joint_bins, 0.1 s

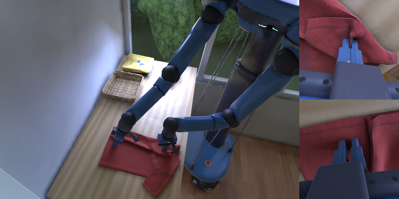R joints -13 46 30 -14 -58 64, 728 -107 20, 36 -13 -92, -68 -71 -17, 11. L joints -20 14 86 0 -97 -92, 506 59 19, 5 -2 -100, -93 37 -5, 4. Torso joints 681. Base. Camera 883 456 1036, -37 -55 -75, -85 52 3

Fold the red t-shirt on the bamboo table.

128 127 129 128 127 128 31 128 125 135 131 127 128 2 128 128 128 128
